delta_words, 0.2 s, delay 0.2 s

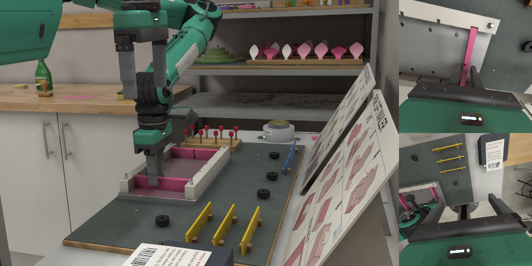R -93 107 738, 0 100 0, -31 0 -95, 110. L -113 355 965, 0 100 0, -31 0 -95, 25. Base. Camera 1231, -1 25 97, 100 4 0

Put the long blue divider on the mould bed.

R right 0 L right 37 up 45 away 22 cw 10 B500500500
